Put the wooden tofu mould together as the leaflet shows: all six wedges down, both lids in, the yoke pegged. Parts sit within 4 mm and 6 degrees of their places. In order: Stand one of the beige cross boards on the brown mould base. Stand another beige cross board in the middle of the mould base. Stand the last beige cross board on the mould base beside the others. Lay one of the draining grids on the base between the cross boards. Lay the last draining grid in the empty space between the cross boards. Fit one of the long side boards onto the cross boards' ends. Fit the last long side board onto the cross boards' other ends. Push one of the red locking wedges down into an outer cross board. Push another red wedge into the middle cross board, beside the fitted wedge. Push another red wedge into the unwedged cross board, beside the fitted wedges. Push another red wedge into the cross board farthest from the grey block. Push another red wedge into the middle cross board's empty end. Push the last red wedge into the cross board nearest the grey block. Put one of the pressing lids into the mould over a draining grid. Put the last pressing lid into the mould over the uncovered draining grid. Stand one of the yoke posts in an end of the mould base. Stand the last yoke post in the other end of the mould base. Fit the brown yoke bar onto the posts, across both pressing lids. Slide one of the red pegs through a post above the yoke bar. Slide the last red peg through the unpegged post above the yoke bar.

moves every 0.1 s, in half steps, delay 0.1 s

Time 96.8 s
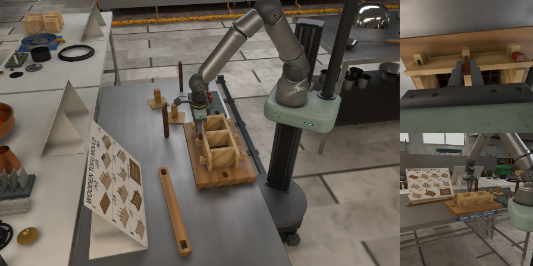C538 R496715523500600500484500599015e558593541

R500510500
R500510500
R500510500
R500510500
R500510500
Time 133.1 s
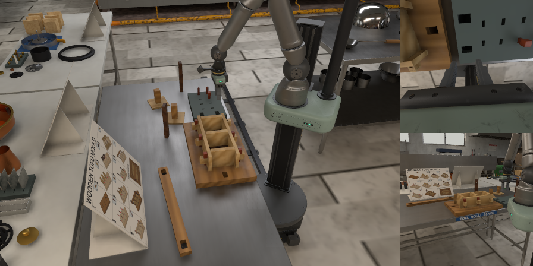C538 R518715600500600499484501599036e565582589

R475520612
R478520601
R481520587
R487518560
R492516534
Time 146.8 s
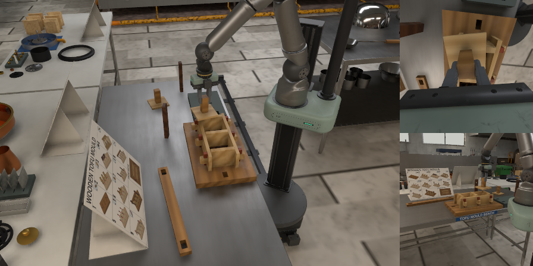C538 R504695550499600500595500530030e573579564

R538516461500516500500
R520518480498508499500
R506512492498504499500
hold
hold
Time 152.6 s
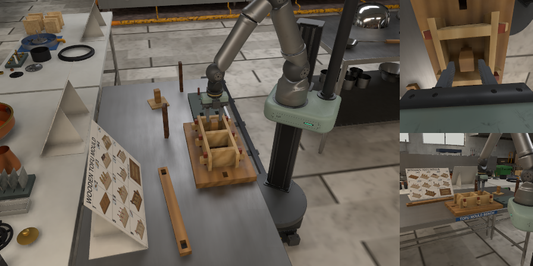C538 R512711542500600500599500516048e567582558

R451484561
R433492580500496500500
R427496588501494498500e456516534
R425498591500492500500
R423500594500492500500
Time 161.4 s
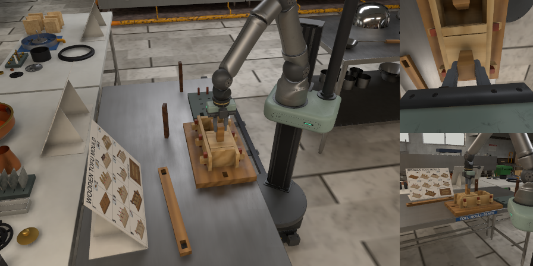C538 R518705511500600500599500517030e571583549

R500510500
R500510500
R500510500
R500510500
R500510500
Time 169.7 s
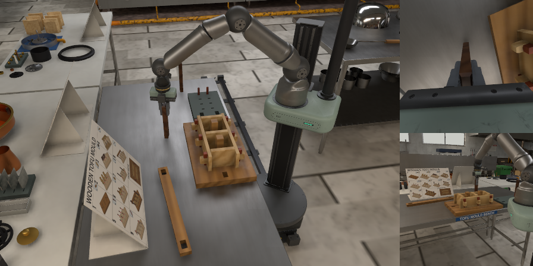C538 R457713554500600500599500488018e534607560

R520458477500498500500
R540454458
R555446439500496500500
R565442429500494500500
R570442422501492498500
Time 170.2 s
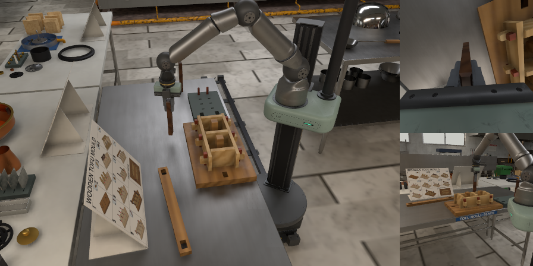C538 R465702545499600499599500490018e543598557

R570444422501492498500
R570446422500492500500
R571446424500492500500
R571446421500490500500e552470497
R572448419500490497500
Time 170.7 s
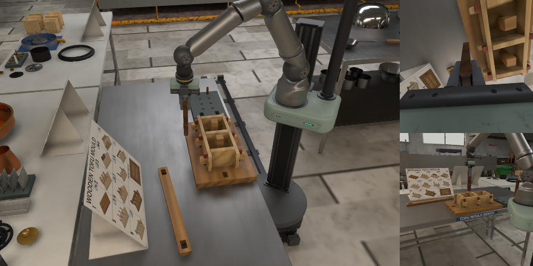C538 R484686524499600500600501497018e561587552

R571452421500490497500
R573460418500490500500
R576472414500492500500
R579486414498492499500
R573514418498492499500
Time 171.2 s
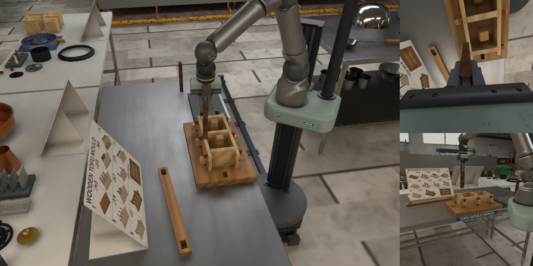C538 R505675502500600500600500507018e573582550

R568542424500492500500
R555574439500492500500
R537594458500492500500
R521596476
R511588489498496499500e472526471
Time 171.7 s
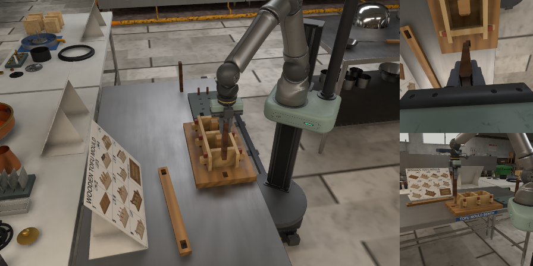C538 R521689484500600500599500514018e575585541

R505564496e476520482
R500540500e484512488
R500518500
hold
R499500502
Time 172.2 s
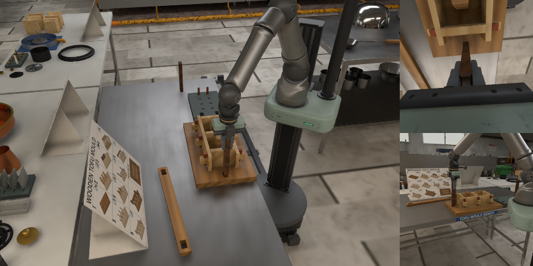C538 R523704482501600500599500516018e569589536

R500500500
hold
R498502499
R500504497
R501506498
R500508500
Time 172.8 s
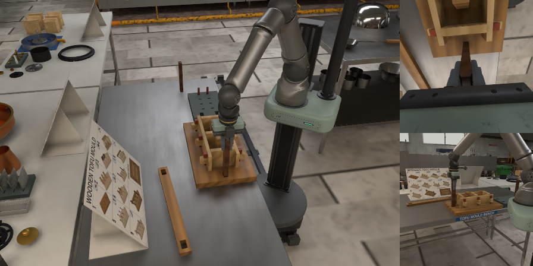C538 R522705482500600500599500516018e569590535

R500510500
R500510500
R502508501
R500508500
R500510500
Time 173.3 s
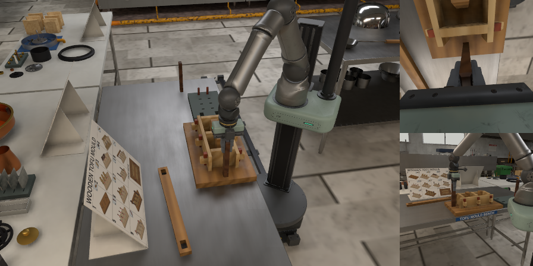C538 R522708482500600500599500516018e568591534

R500510500
R500508500
R500508500
R500510500
R500510500
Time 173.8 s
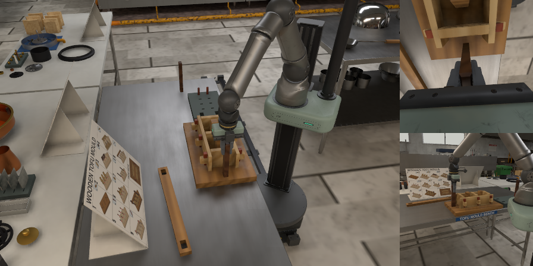C538 R522710482500600500599500516018e568592533

R500508500
R500506500
R500504500
hold
hold
R500500500
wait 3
R500500500500500500518
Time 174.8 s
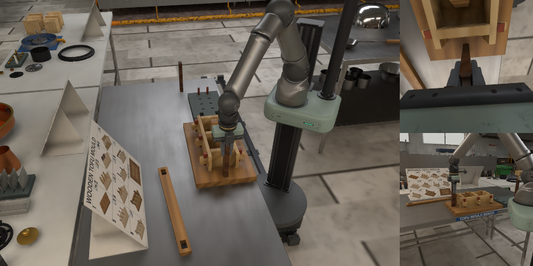C538 R522712482500600500599500516018e567592532

hold
hold
hold
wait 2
R500478500
R500454500
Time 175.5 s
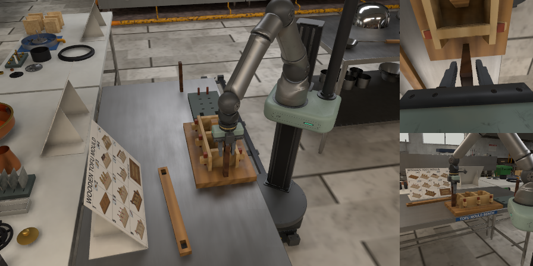C538 R522711482501600500599499516036e567592532

R500438500
R499436502
R495450516
R490470535500500500514
R482484567
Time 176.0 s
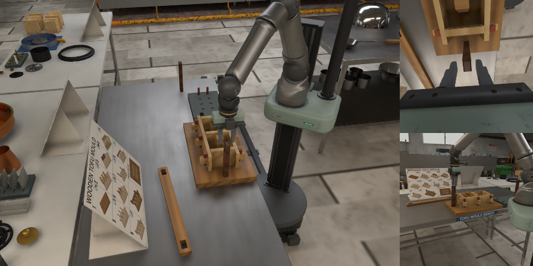C538 R522697484500600499599500516039e572587538

R474490593
R469492610
R468496614
R467496616
R467496616
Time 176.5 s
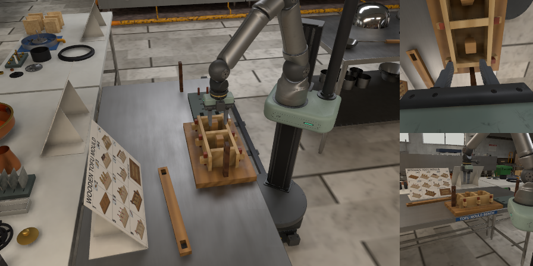C538 R514694512500600499599500516050e574581551

R468498617502500501500
R469500615
R468500614
R465498614
R467498616501498498500
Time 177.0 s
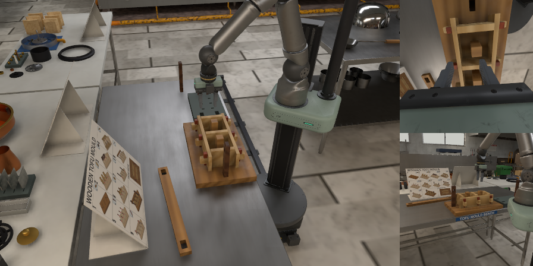C538 R505694543500600499599500516050e574579562

R468500617
R467500616e478504536
R467500616
R467502616
R468502614
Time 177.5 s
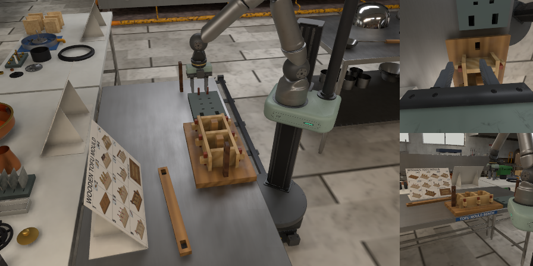C538 R496694575501600499599500517050e568580571

R469500615502500501500
R468500617
R467500616
R467500616
R467500616
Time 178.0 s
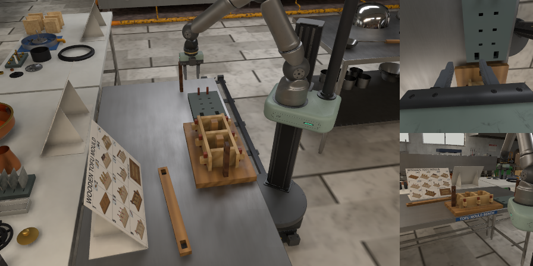C538 R486694607500600500599500517050e558584580

R467502616
R467502616
R467500616
R468500614500498500500e466544564
R468500614
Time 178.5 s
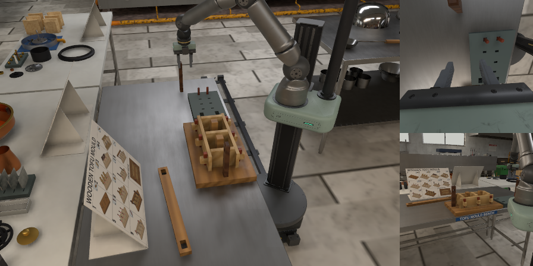C538 R477694639500600500598500517050e546594593

R472500605
R474502586
R482502562
R488500541
R494498518
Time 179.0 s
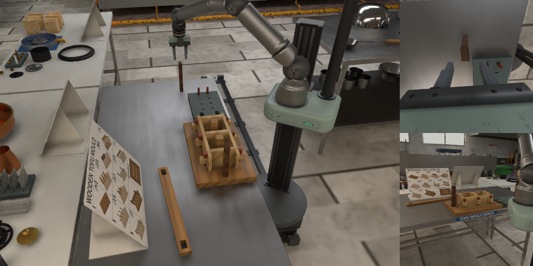C538 R471694662501600499598499518050e538607609

hold
R500500500
hold
R500504500
R500518500
R500534500502502501500
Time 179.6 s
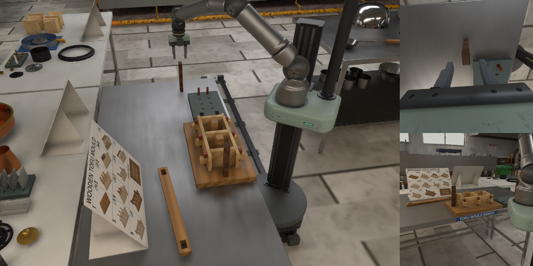C538 R470695664500600500598500518050e537609610

R500546500
R500552500
R500556500
R500554500
R500540500
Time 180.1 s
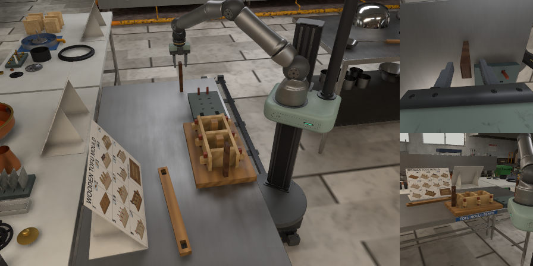C538 R470708664500600500599500517050e535613611

R500528500
R500514500
hold
hold
R500498500500500500460
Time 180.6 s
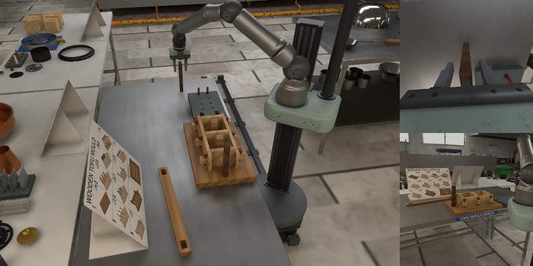C538 R470713664500600500599500517050e533615612

R500500500500500500460
R500500500500500500465
hold
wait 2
R501476498
R505452491
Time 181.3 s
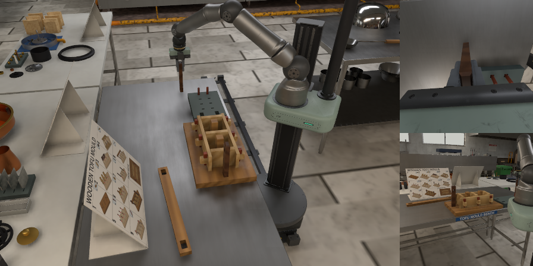C538 R470713664500600500599500517018e533615612

R515438461
R525440431
R536452407
R544470393
R547484387
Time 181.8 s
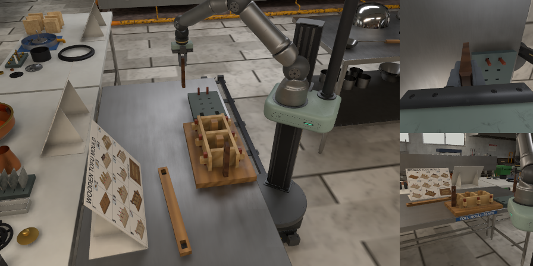C538 R477699647499600501599501517018e544597598

R546490384
R546496384498502499500e551454451
R546500384
R547502387
R546504384
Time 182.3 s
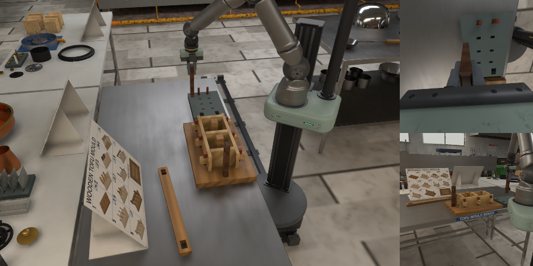C538 R488697619500600500599500516018e555587586

R545506386
R545506386
R545508386
R545510389
R539514404
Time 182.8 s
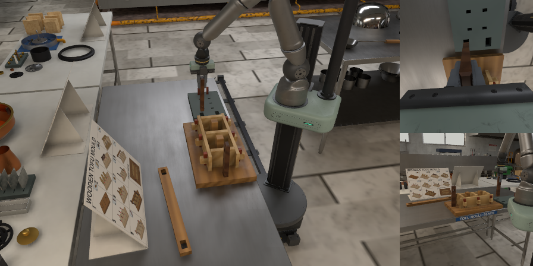C538 R501699587500600500599500516018e568580574

R530516425
R517520455
R509520479
R503512492
hold
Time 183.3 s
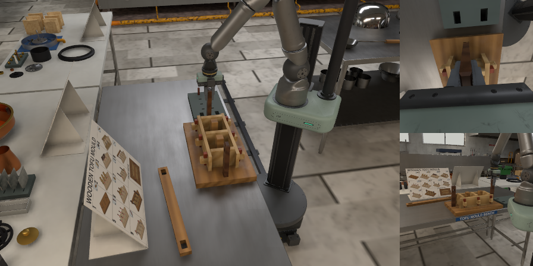C538 R508704570500600500599500516018e570579569

R500500500
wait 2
R500502500
R498504499
R498506499
R500508500
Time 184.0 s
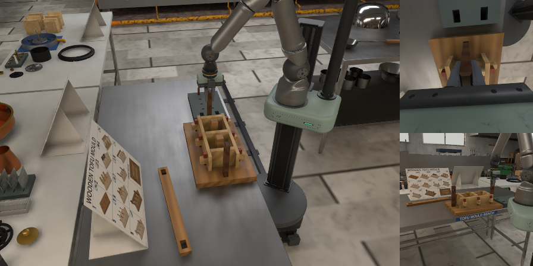C538 R508705570500600500599500516018e570579569

R500510500
R500510500
R500510500
R500508500
R500508500
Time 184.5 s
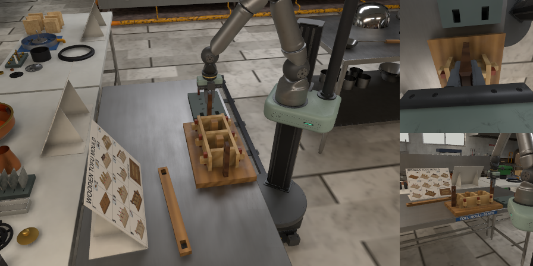C538 R508707570500600500599500516018e568580568

R500510500
R500510500
R500510500
R502510501
R500508500
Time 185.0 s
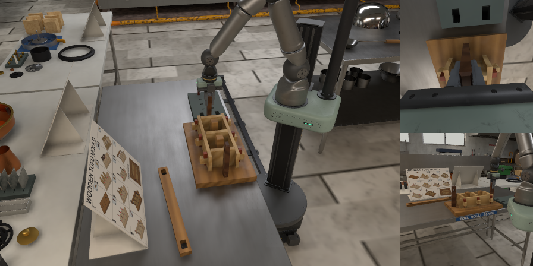C538 R508710570500600500599500516018e565581568

R500508500
R500506500
R500504500
hold
hold
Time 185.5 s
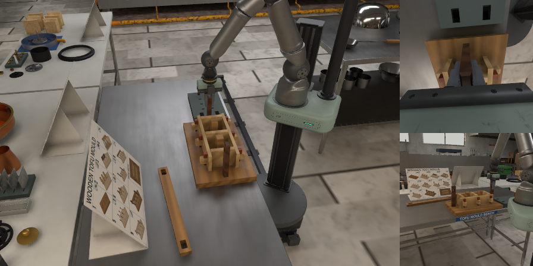C538 R508712570500600500599500516018e564582568

R500500500
hold
hold
hold
R500500500500500500518
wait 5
R500480500
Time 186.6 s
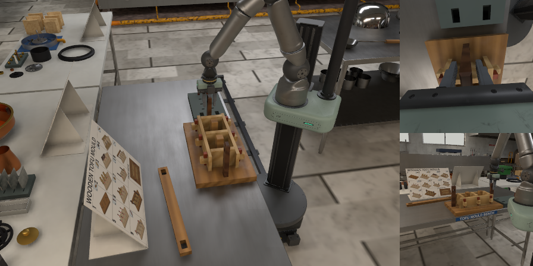C538 R508712570500600500599500516036e564582568

R502456501
R502436501
R500430497
R494444485
R487464467500500500534
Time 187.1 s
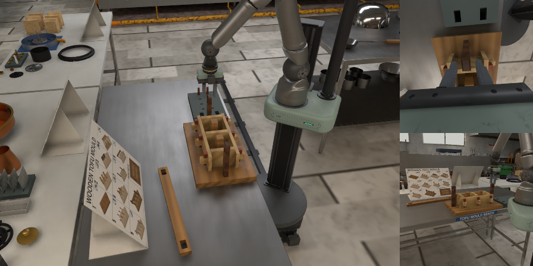C538 R508696569500600500599500516036e575577570

R476486436498500499500
R469504408498498499500
R465516395496498499500
R464522392496498499500
R463526394496498499500
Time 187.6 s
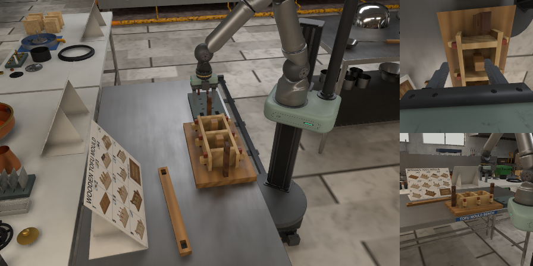C538 R501697548501600498599500517070e570580563

R462530388494496501500
R463530391494496501500
R464532392493496500500e452540458
R463534394493496500500e452544458
R463534394493496500500e455550453
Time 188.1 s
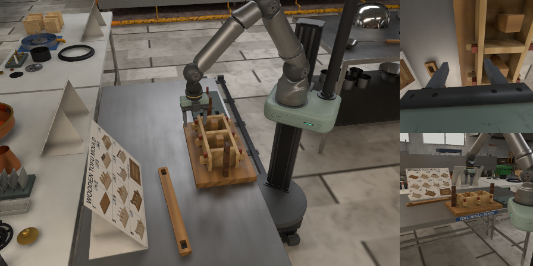C538 R491705518502600494598500521070e557589550

R464534392493498500500e458554450
R463536394494498501500e458558450
R462536395494496501500
R463538394493496500500
R463540394493496500500
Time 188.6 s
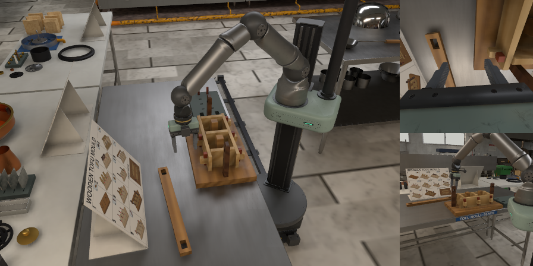C538 R481715488503599489597500524070e545605536

R464542396
R464544396494498501500
R464548399494498501500
R469548413
R475548431497498500500
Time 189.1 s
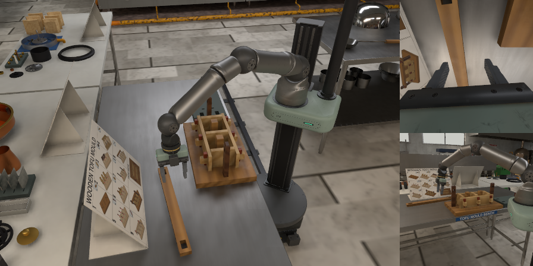C538 R472727460505599485597500526070e537631521

R483540457
R489530479497500500500
R495514491
hold
hold
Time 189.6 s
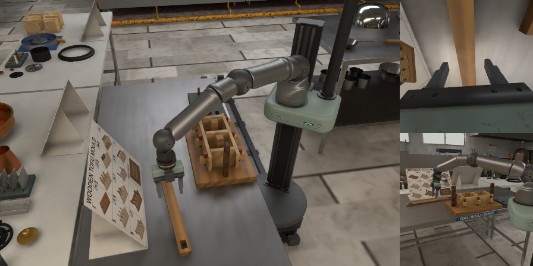C538 R469735451505599483596500527070e534651516

hold
R499524502
R502544501
R500548500
R500534500
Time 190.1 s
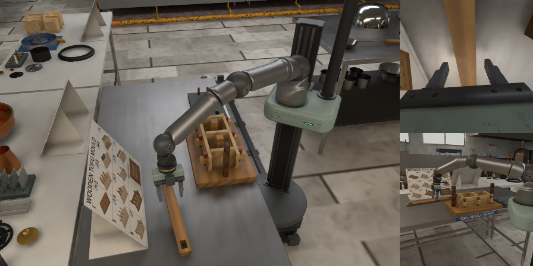C538 R469741452505598483596500527070e533654516

R500520500
hold
R500500500
R500500500500500500460
R500500500500500500460
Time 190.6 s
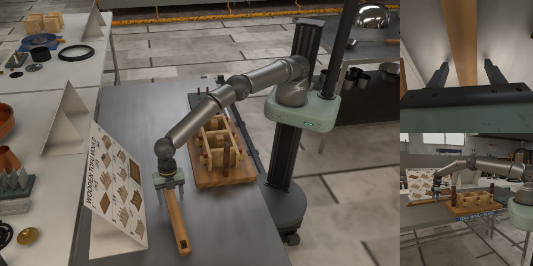C538 R469744451505598483596500527055e533657515

R500500500500500500460
R500500500500500500490
R500500500500500500490
R500500500500500500490
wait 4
R500486503
R502468507
R513452523
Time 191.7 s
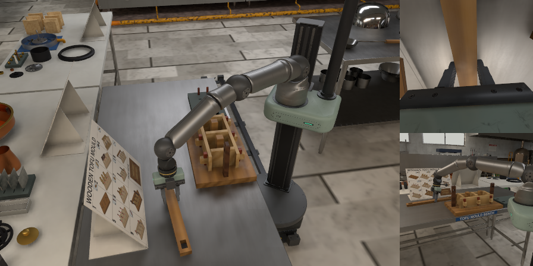C538 R469743452505599484596500527039e533654516

R526444545
R537436566500502500500
R545430580500504500500
R549430583
R551430585501502498500e535392560
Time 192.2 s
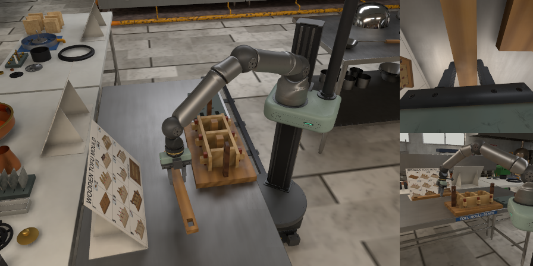C538 R477728465504598483597501525039e538627523

R550434586501504498500
R549434588501504498500
R549434588501504498500
R549434588500504497500
R549436588498504499500
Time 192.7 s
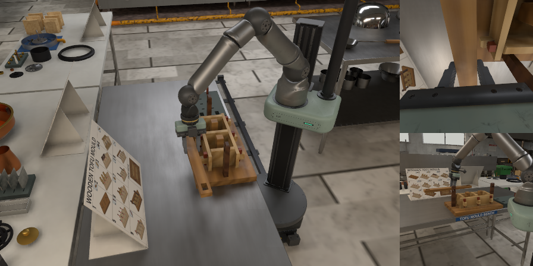C538 R490710489503599483598501522039e550600539

R549438588500504500500
R549440591501504498500
R551444592501504498500
R552452593501504498500
R552462590501504498500
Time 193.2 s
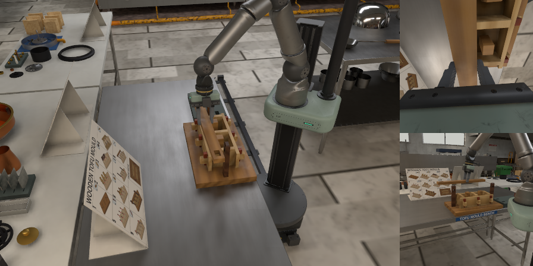C538 R504694514503598483598501518039e568582556

R542486577
R531508559
R516524532
R506526512
R500518503500502500500
